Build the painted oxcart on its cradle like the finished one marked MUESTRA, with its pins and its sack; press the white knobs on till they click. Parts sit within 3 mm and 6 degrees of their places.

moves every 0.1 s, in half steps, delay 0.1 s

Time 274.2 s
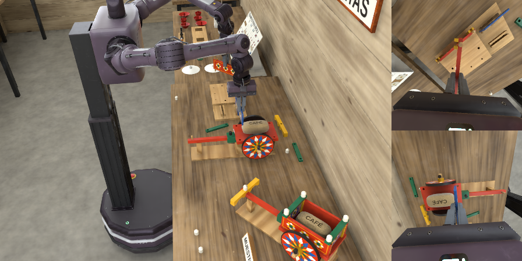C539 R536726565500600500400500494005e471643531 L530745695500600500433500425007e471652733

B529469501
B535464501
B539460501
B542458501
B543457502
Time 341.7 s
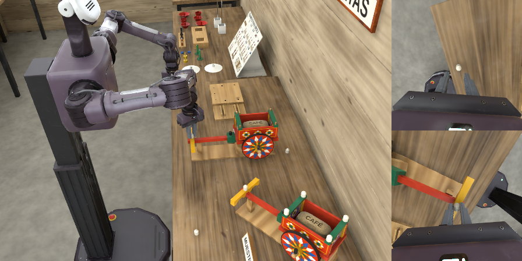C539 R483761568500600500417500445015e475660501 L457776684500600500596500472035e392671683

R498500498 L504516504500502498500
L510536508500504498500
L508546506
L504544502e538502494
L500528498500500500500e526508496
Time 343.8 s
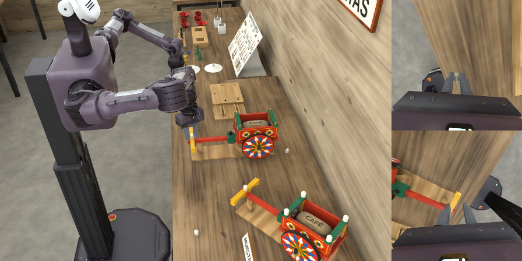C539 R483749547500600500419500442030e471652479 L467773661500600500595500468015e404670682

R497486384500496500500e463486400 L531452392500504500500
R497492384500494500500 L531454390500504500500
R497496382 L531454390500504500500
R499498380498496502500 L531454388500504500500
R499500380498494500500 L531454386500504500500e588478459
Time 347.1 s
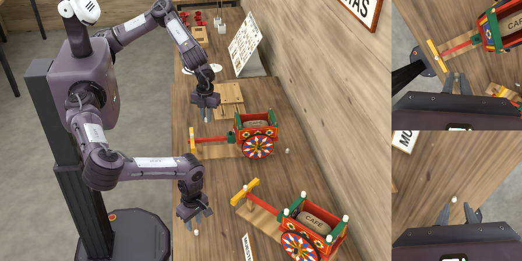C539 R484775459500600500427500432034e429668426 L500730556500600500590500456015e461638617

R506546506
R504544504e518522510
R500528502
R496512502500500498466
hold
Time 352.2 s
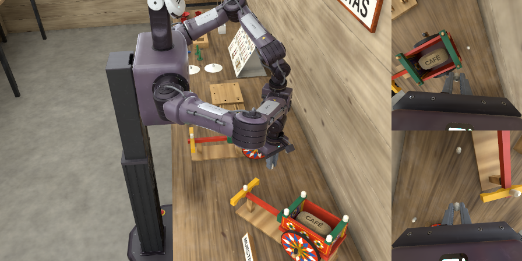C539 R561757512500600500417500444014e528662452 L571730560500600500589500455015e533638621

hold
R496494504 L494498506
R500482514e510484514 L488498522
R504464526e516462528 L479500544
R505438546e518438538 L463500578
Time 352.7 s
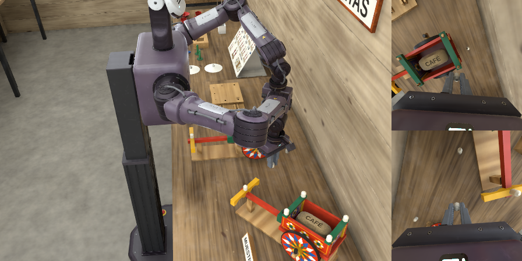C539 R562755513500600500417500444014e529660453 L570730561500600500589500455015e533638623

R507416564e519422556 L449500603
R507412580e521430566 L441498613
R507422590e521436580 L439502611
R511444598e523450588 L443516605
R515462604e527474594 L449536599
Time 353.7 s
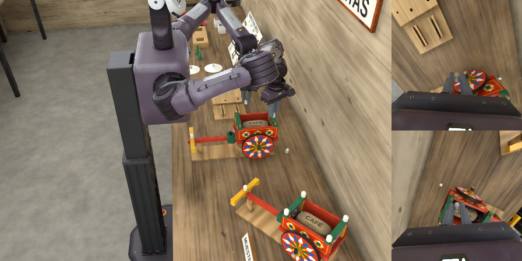C539 R569730563500600499417499444014e540638498 L546749610500600499589500455015e512647667

R511498600e491514606 L484552522e488554518
R507508570e491522578 L490528510e496530510
R504514540e495524548 L496512502
R502512514e498516522
R500508500502502500500e500508510
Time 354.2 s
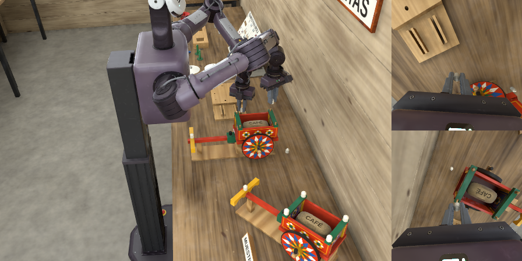C539 R572732587500600499417500444014e538642522 L543763616500600500589499455015e510659672

hold
hold
hold
hold
hold
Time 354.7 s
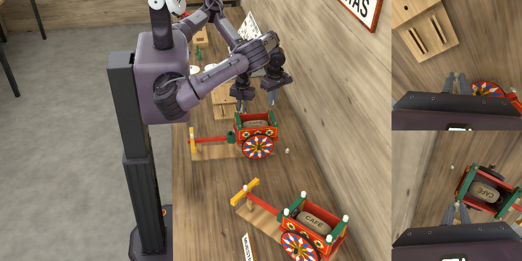C539 R572733587500600500416500445014e538642522 L543763616500600500589500455015e510659672

hold
R498500494
R498500492 L500500496
R498500492
hold
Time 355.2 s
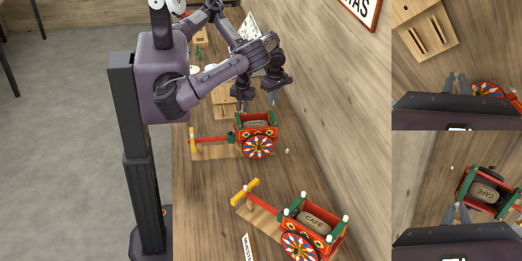C539 R572733586500600500416500445014e538642522 L543763616500600500589500455015e510659672

hold
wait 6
R492504498500498500500
R488510500
R490516500502498498500
R492522498
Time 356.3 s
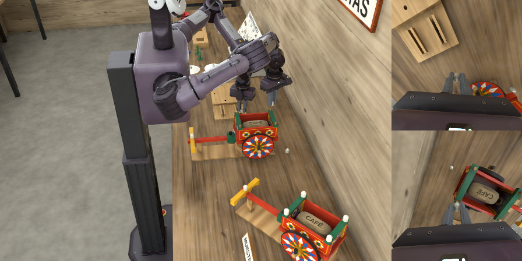C539 R571735586500600500417500444014e538643521 L543763616500600500589500455015e510659672

R496520496500500500500
R498514496
R498510498
R496510498
R496508498
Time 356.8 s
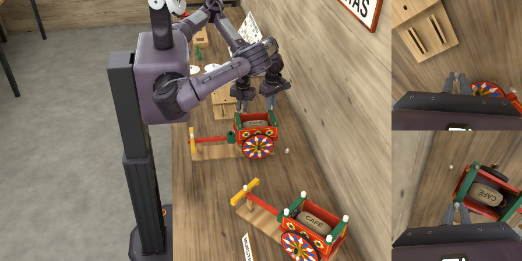C539 R571740586500600500417500444014e539645522 L543763616500600500589500455015e510659672

R496504498
hold
R498500498
hold
hold
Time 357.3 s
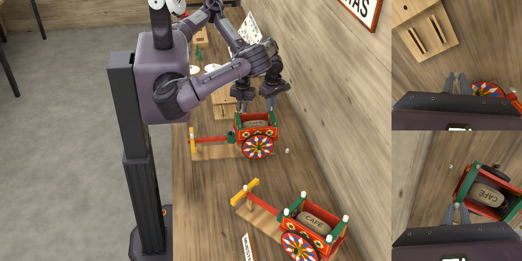C539 R570741586500600500417500444014e539646522 L543763616500600500589500455015e510659672

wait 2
R498502496
R498506496
R496508498
R496512496
R496512496
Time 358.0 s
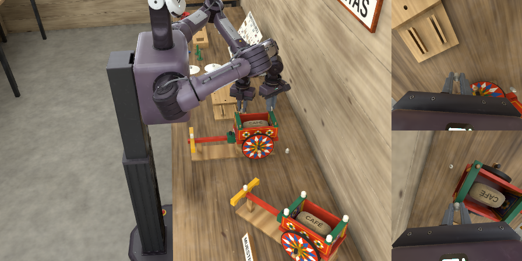C539 R571741586501600500417501444014e539646522 L543763616500600500589500455015e510659672

hold
R496506496
R496502496
hold
hold
hold
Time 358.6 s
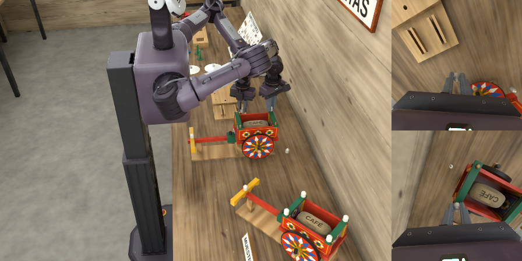C539 R571742586501600500417501444014e540646522 L543763616500600500589500455015e510659672

R498498498
hold
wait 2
R496498496500500500516
hold
L498498498
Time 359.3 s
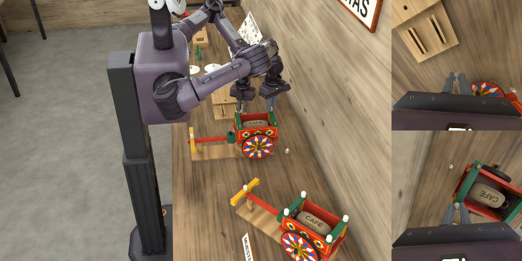C539 R571742586500600500417500444014e539646522 L543763616500600500589500455015e510659672

hold
hold
hold
hold
R498484498
R498464496 L498498498
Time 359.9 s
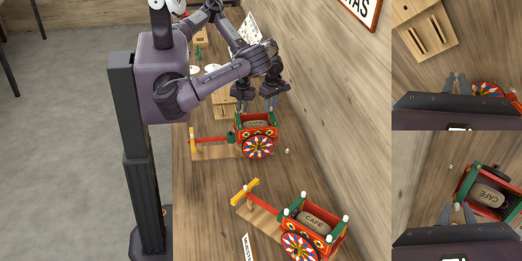C539 R571741586500600500417500444030e539646522 L543763616500600500589500455015e510659672

R500454464502484502500 L502484492
R503456420504464502500 L506462484
R505464388506450504500 L514432468
R505472376504444506504e491462404 L521404454
R505480374504442506500e483464414 L527394444502498502500e526438460
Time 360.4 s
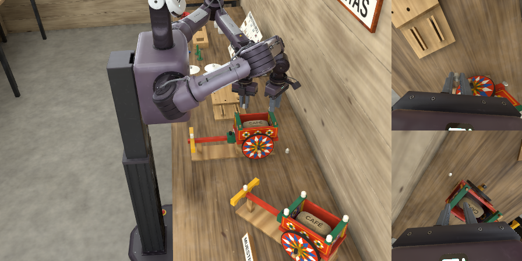C539 R572731569498600503437501423030e539638506 L546752611501600500589499455015e511656671

R503488376504442506500e479470420 L531400436e533426442
R503492376502442508500 L539420422e539424424
R505494374500442508500e481492436 L549444407e549442407
R505502374500442508500e489516432 L555470395e557470397
R505514374500442508500e491516442 L557488389e557492393
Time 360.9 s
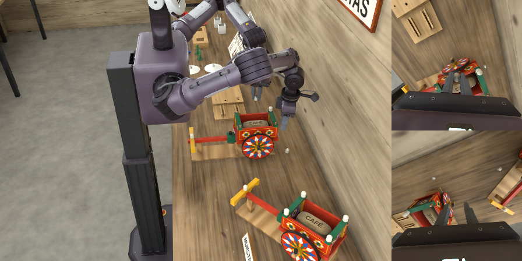C539 R574728534490599501487500401034e533630483 L557731590500600500590501456015e521638653

R507530376500442508500e495520454 L555498389e551504391
R505542384498442506500e498524466 L553500395500498498500e541510390
R503562396496440506500e508538474 L541506416e529514410
R503578408496440506500e516554480 L527510446498500498500
R503592420496442506500e520566484 L514514476
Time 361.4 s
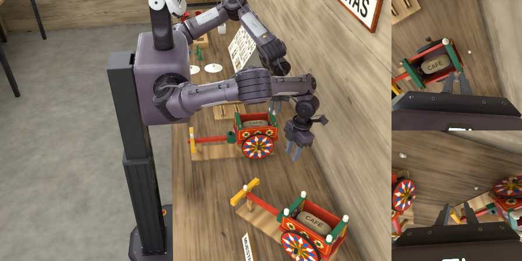C539 R577741502484598493542500409034e532637469 L571731563499600501590501456015e533638625

R503598432494442506500e522572492 L504510496
R503602438494442504500e520580492 L498506502
R503602440494444504500e516580494
R503584450496452502500e510566496
R502560464496466500500e506554498
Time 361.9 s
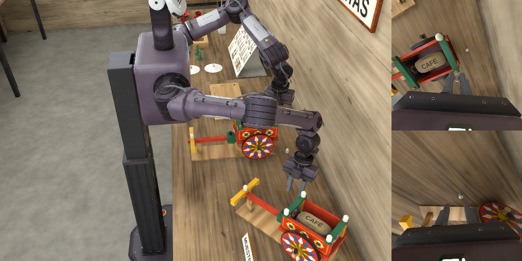C539 R578770482486597479584501446034e536659464 L573734561500600500590500456015e535640621

R500536480498480500500e502538496
R498516494500490500500e502520500
R498504500e502512502
R500498502498498498500
hold
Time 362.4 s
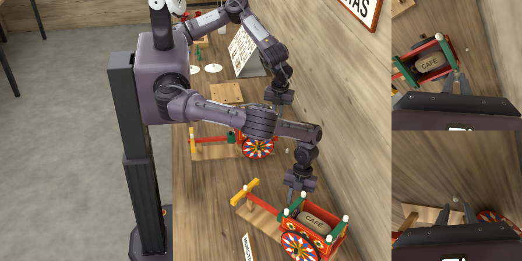C539 R579776479488597477589500455034e536664463 L573734561500600500590500456015e535640621

R498498502500500500500
R496498502 L498498502
hold
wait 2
R496496506 L496500506
R496496508 L494500508
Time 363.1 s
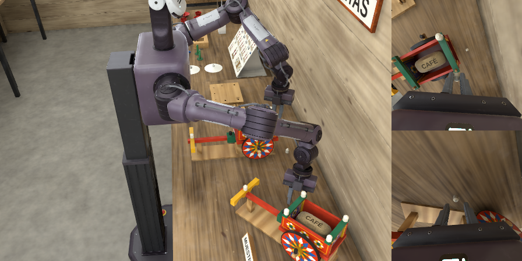C539 R578776479488597477589500455034e536664463 L573733561500600500590500456015e535640621

hold
hold
hold
hold
hold
hold
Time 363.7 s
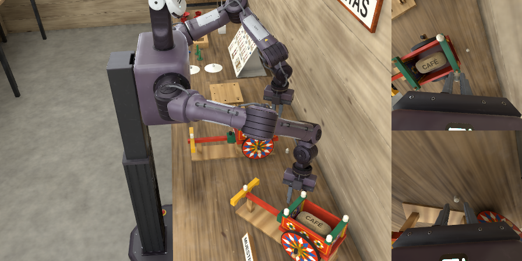C539 R578775480488597477589500455034e536664463 L572734562500600500590500456015e535640622

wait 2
L498506502
L496514500500502500500
L496520500
L498522502
L498518504
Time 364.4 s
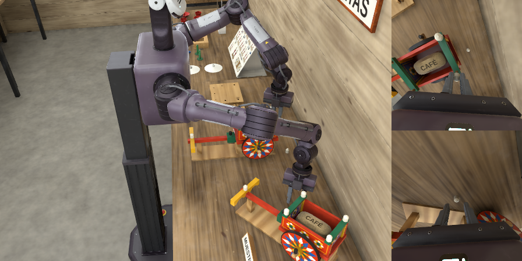C539 R578775480488597477589500455034e536664463 L572738561500600500590500455015e535642621

L498514502
L496510502
L496508502
L498506502
L498504502
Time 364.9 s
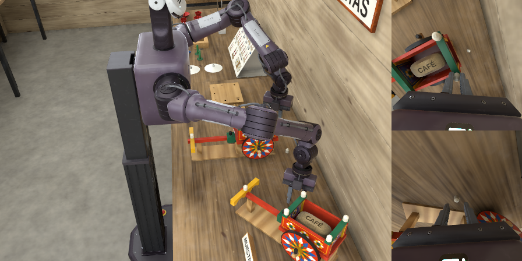C539 R578775480488597477589500455034e536664463 L572741562500600500590500455015e536644621

L498502502
hold
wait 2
L496502502
L496508502
L498510502
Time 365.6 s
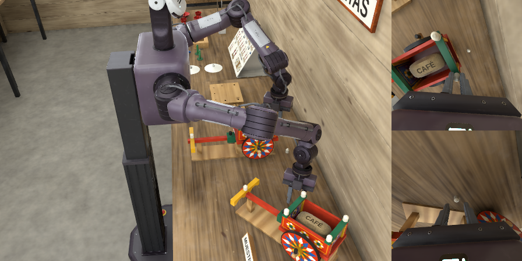C539 R578775480488597477589500455034e536664463 L572742562500600500590500455015e536644621

L496512504500500500500
L496512504
hold
L496506504
L496502504
